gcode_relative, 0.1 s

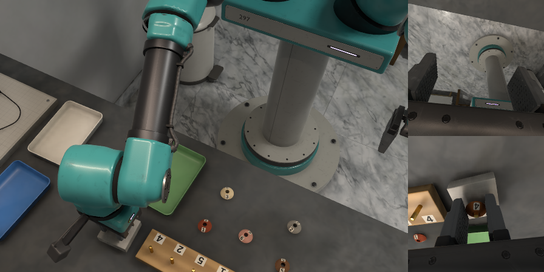R 844 -115 44, 0 0 -100, 0 -100 0, 25. L 580 298 223, 0 0 -100, 0 -100 0, 94. Camera 1015 152 744, -50 -25 -83, -46 89 0

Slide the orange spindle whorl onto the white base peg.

T1 G91 G1 X0.0 Y-0.1 Z-2.4 A0.0 B0.0 C0.0 S17.6
